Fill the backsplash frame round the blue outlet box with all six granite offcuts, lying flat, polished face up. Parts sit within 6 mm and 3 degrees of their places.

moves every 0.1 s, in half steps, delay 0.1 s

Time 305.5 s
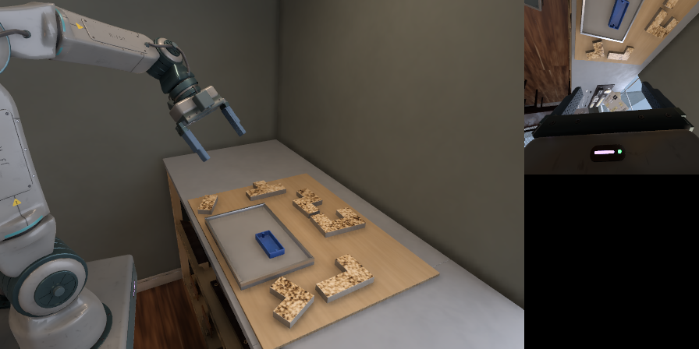C528 R479572417558578475561479576110e402511356

hold
B505500504
B518500512
B533501522
B539501527
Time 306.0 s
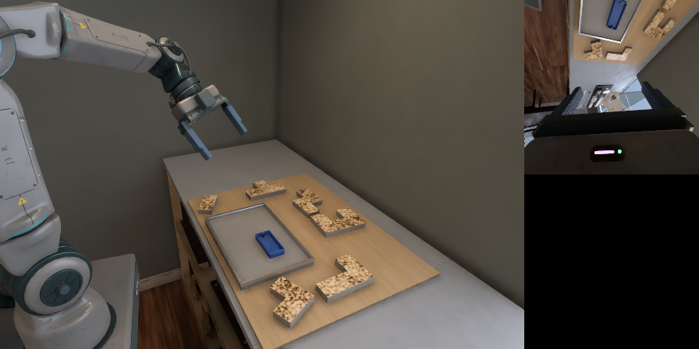C528 R483572421559577476559479578110e408511358

B533501523
B518500512
hold
hold
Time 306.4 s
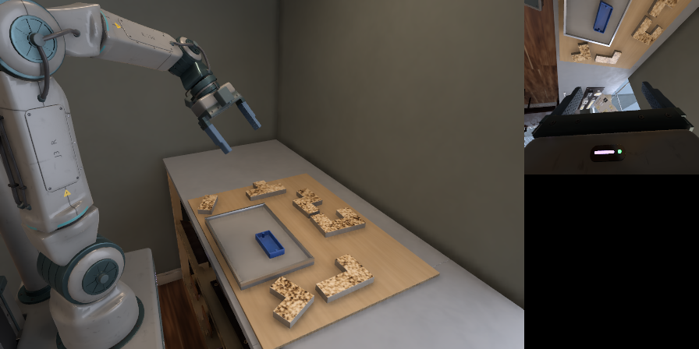C528 R489572428559578479555480581110e417511362

hold
hold
hold
hold
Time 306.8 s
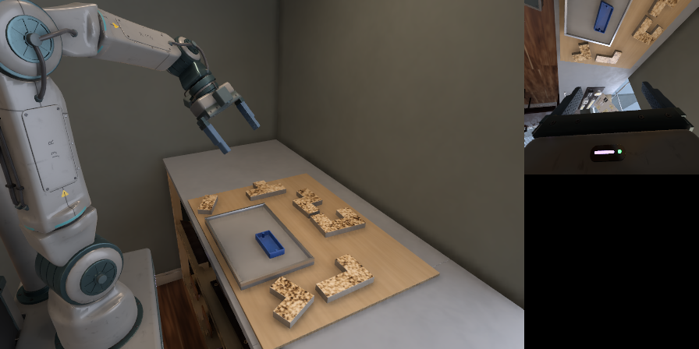C528 R489572428560578479555479581110e416511362

R505504499503504499460
R513514494510508499460
R531532483522520499460
R547548474534530497485
R562562469543540497500
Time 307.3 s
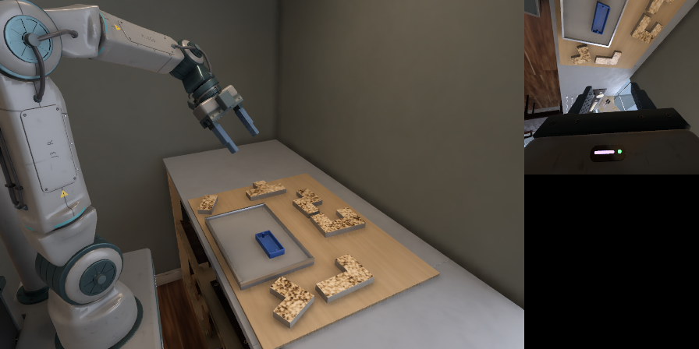C528 R493576426558579481563471572069e417511361

R569568466548546498500
R571570465548548500500
R571572465547548502500
R571570465547548502500
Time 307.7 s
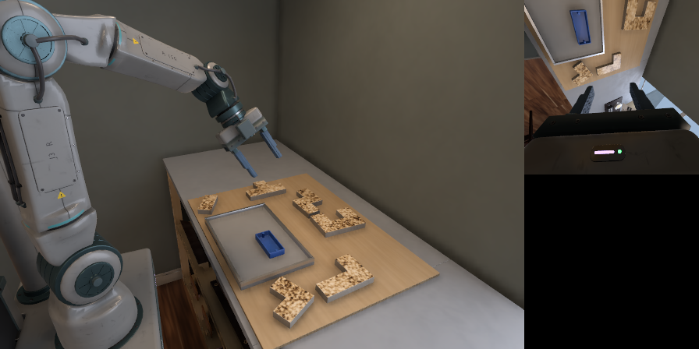C528 R507590419554583490580452536066e420511364

R571570465545550503500
R571570465544550505500
R571570465543550506500
R570570464544550507500
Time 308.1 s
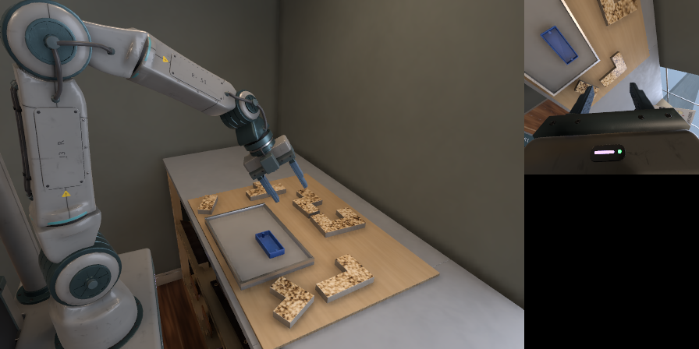C528 R523607411549587499586452484066e430513369

R570568464543552509500
R570570464541552510500
R571570465540552512500
R571572465539552513500
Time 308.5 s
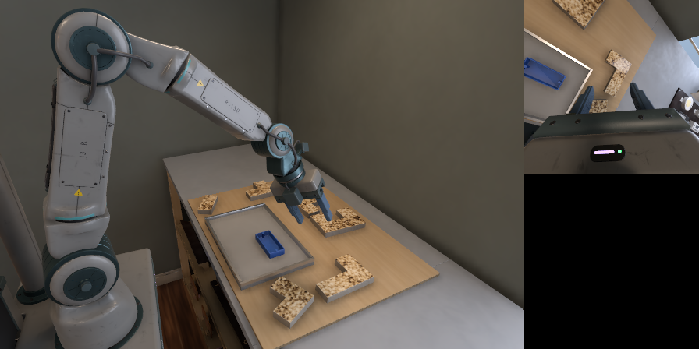C528 R538621404543590508575469442066e445517374

R571574465539552513500
R565582468536548514500
R556582472531544514500
R539570481522530510500
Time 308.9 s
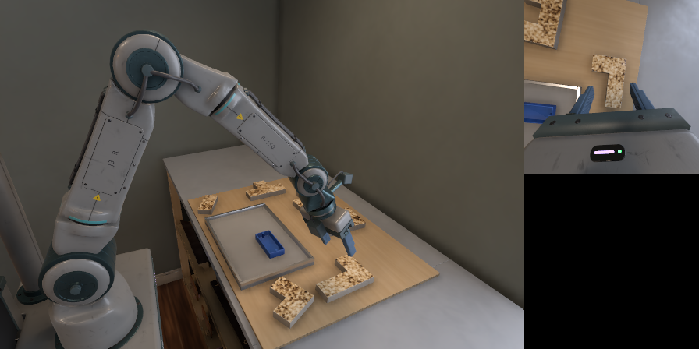C528 R550635398539591516554491416066e464525372

R522550490512516507500
R507528495505506503500
R503512499
hold
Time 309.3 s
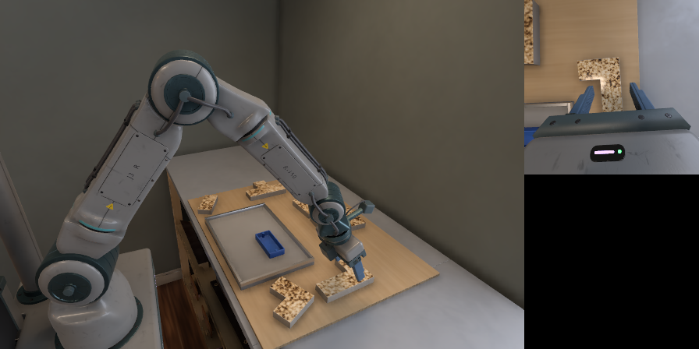C528 R554644396537591519544501410066e471529370

hold
hold
hold
R501510503
R501520505
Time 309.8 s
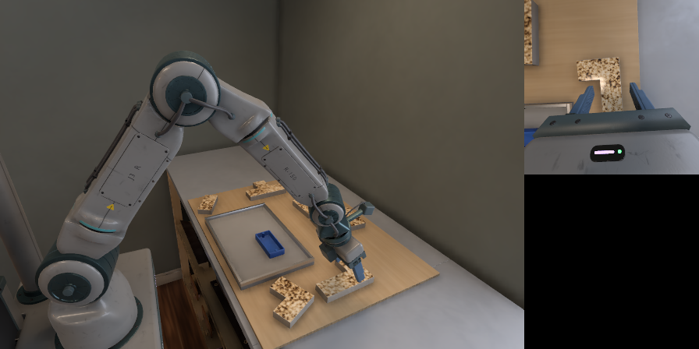C528 R554645396537591519545501410066e471529370

R505530507
R508532507
R510534506
R510530506
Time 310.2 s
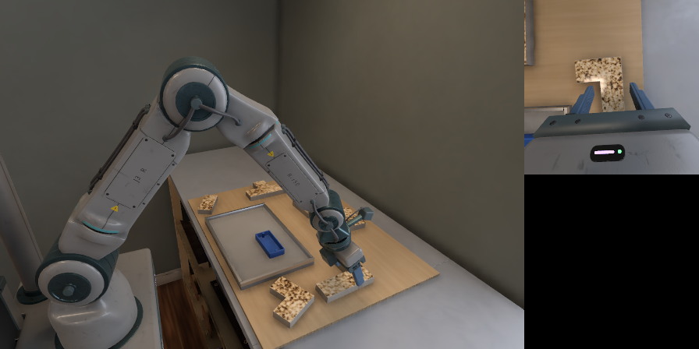C528 R555651397537591519545501410066e476533371

R507520504
R503510502
hold
hold
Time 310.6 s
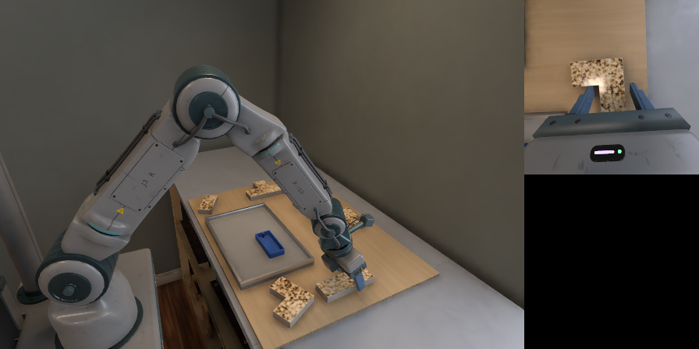C528 R556654398537591519544501410066e478535371

R500500500500498500460
R500500500500498500460
R500500500500500500460
R500500500500500500490
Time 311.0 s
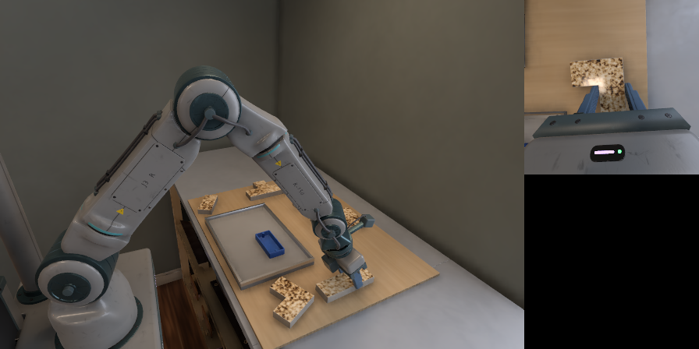C528 R556654398537591519545501411048e478535371

R500500500500500500490
R500500500500500500490
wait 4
R500496500
R500488500
R500470500
R496452502
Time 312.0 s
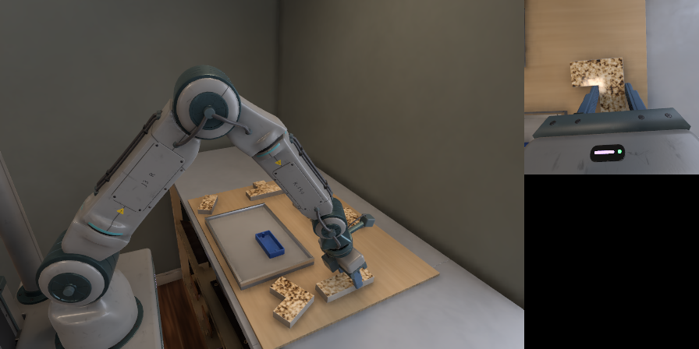C528 R556653398536591519545501411048e477534371

R484438507
R466434515501502498500
R439444529
R416464541501502498500
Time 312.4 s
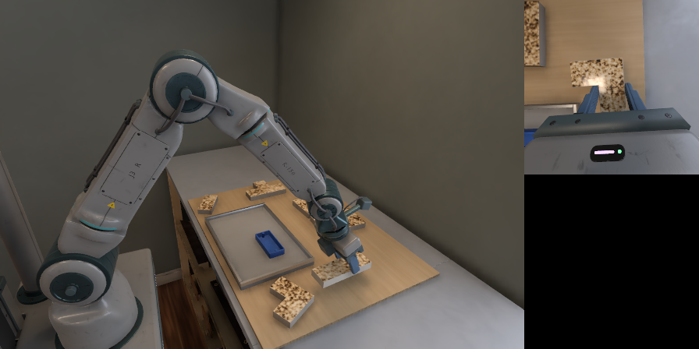C528 R550641401537591519544500410048e466526373

R404482546
R401494547500502500500
R401504547500502500500
R404512546501502498500
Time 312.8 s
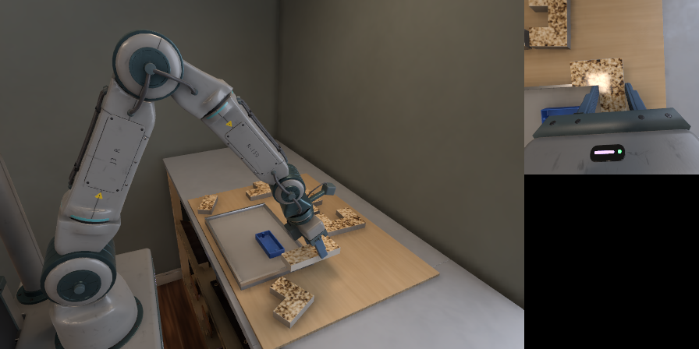C528 R528640412538591518543500410048e453520379

R421518537501502498500
R444520525500502500500
R471514513
R488506505
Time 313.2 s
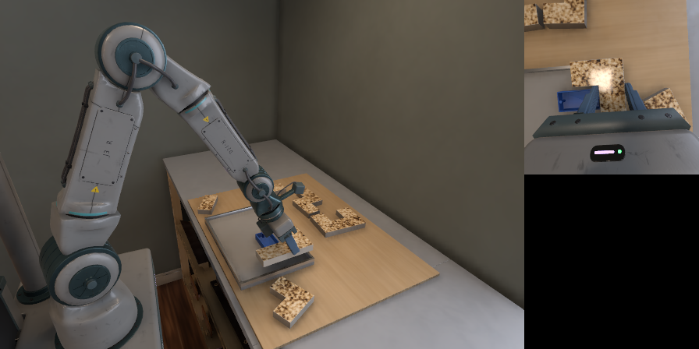C528 R518644416539591517542499409048e447519384

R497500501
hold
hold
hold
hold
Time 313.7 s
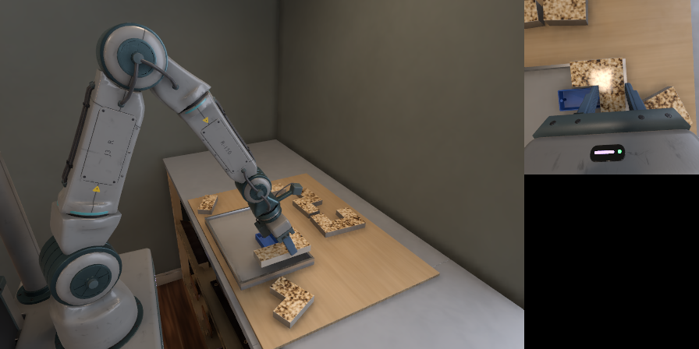C528 R518644416538591517542499409048e447520384

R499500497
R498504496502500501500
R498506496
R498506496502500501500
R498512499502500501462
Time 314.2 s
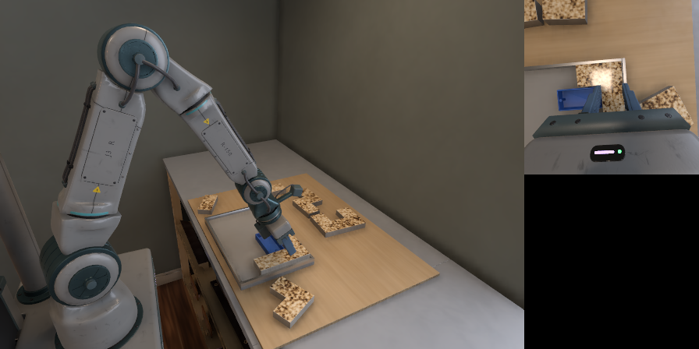C528 R517645416538591518542500409038e448520383

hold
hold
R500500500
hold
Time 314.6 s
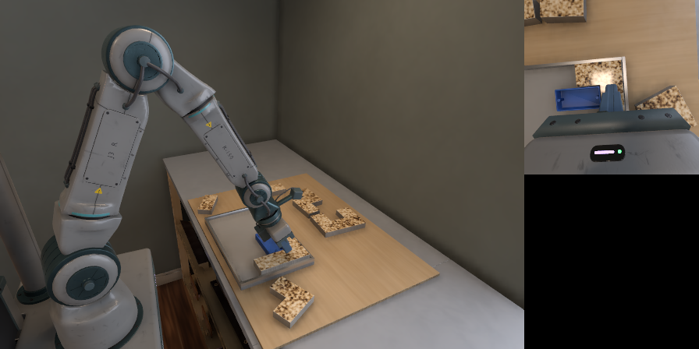C528 R517646416538591518542501409000e450520383

hold
R500498488500496500540
R496494475499490502540
R497490454499484502540
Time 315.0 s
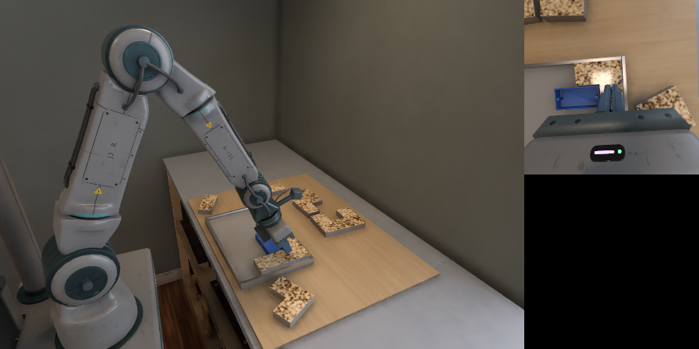C528 R517646414537591519545501411033e450520380

R494488443499478502540
R494488434499476502540e502490420
R494490431498474503539e499494426
R495496430496474502500
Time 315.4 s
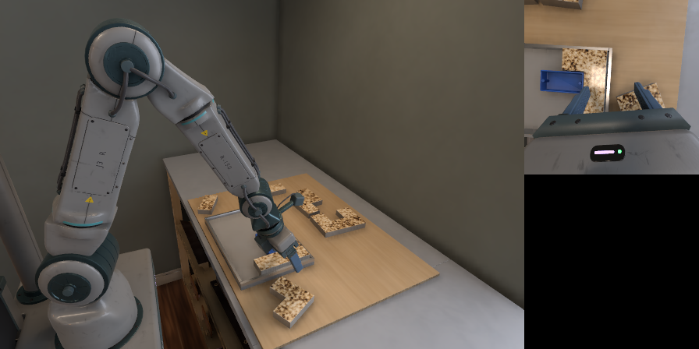C528 R516643401532591524559501419110e451518364

R495500425497472501500
R494508427499472502500e504504433
R494516431498476503500e511508442
R494520450497482501500e515510458
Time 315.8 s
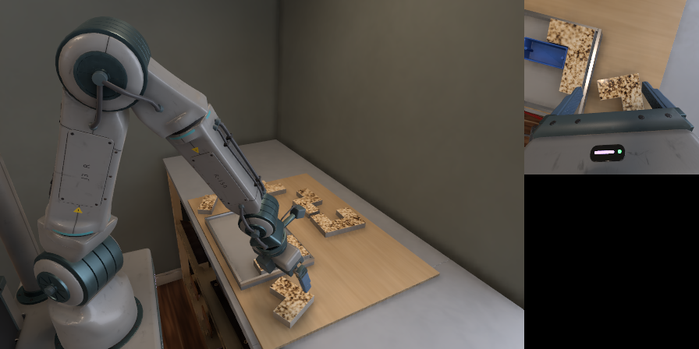C528 R515644387526592529573500431110e452519351

R498516471497490501500e513508473
R499510490e508506491
Re503502499
hold
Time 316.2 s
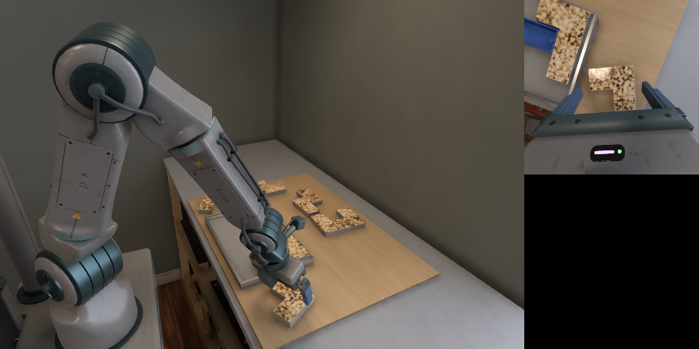C528 R515647384525592529576500435110e454520347

hold
R504508505
R508516507503500499500
R509524508
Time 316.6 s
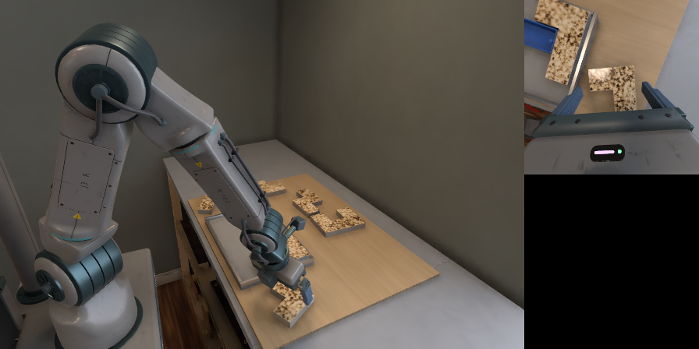C528 R515648385525592529576500435110e456521347

R509526508
R507524511
R508522509
R505516503
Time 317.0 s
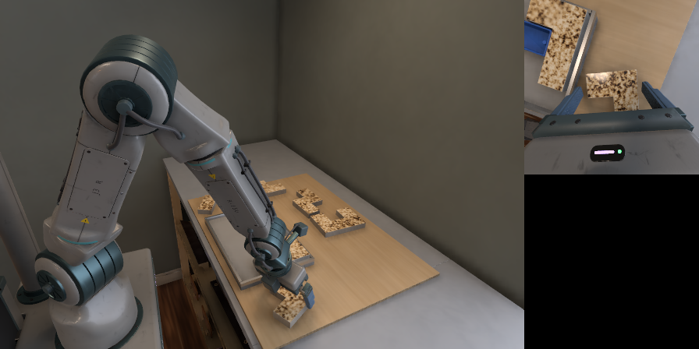C528 R517653386525592530576501435110e462524346

R503508502
hold
hold
R500502500500500500460
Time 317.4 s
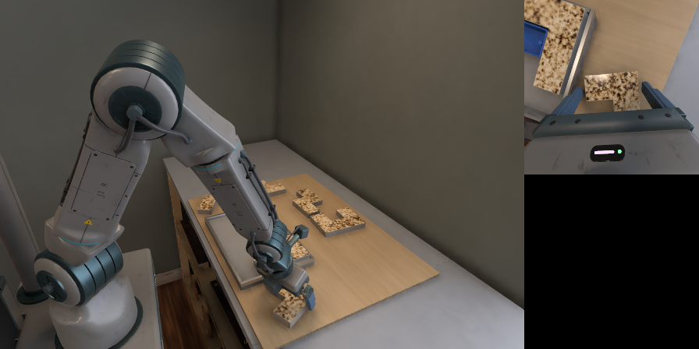C528 R517654386525592530576500435109e463525346

R500500500500500500460
R500500500500500500460
R500500500500500500490
R500500500500500500490
R500500500500500500490
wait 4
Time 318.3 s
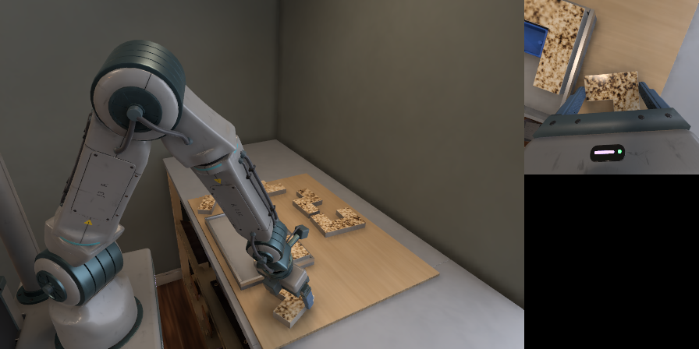C528 R517654386525592530576501435098e463525345

R500494500
R500486500
R499466502
R499446506500496500500
R493434528500488500500
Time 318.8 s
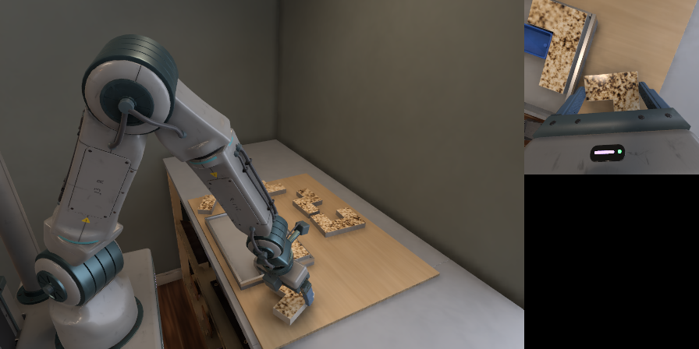C528 R517649387525592530576501435098e458522347

R485438554500480500500
R477458586500468500500
R473476607500460500500
R468492618500456500500
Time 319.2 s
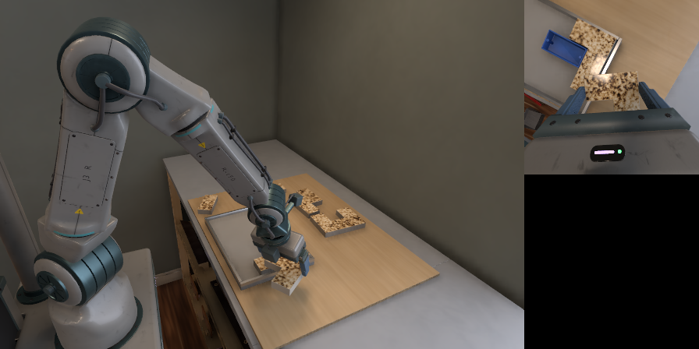C528 R513640402518592534588501452098e453519354

R467496620501456498500
R466498619501454498500
R469498616500454500500e533516547
R469498616500456500500
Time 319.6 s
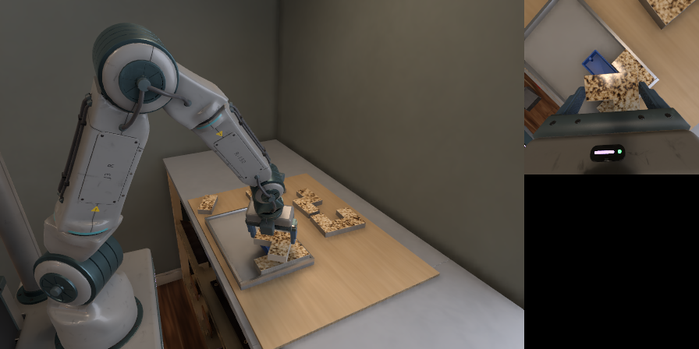C528 R506640427506592538598501482098e459521362

R466498617500456500500
R468498615501456498500
R467498615501456498500
R468504615501456498500
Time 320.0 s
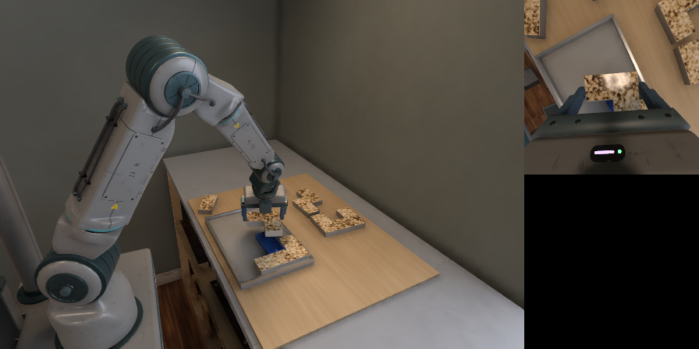C528 R500640450494592539599500513098e467527373

R467510613500456500500
R474518596500462500500
R480520574500472500500
R488516540501484498500
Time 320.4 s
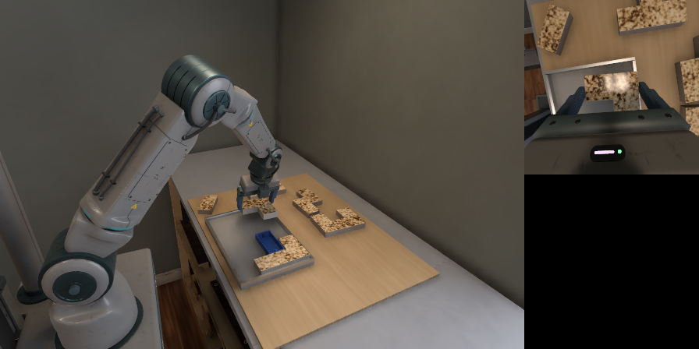C528 R494643470484592535592501539098e475535386

R495508516
hold
hold
hold
hold
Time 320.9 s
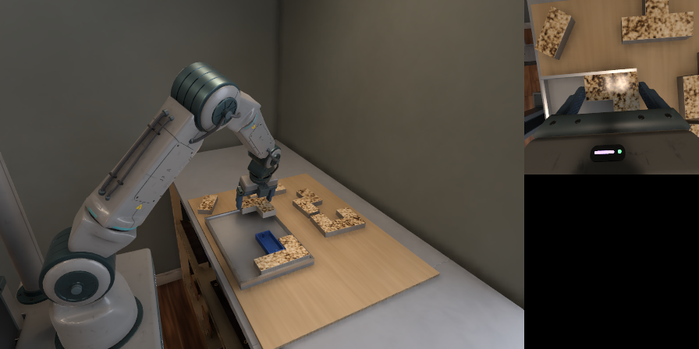C528 R493645472484592535591500542098e475537387

hold
R499498497
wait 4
R498500496502498501500
R498504496
R498508496502500501500
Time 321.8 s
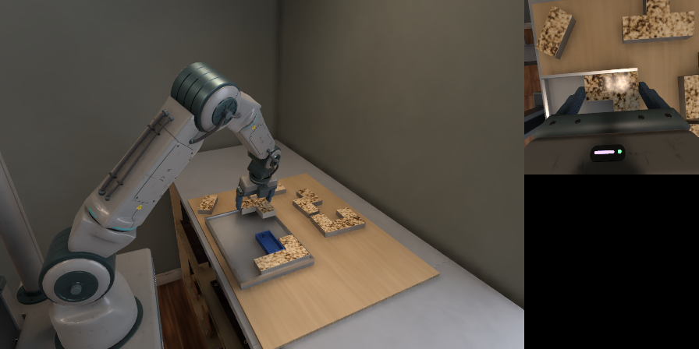C528 R493645472483592536591500542098e476537387

R498508499
R500510500
R500508500
R500508500
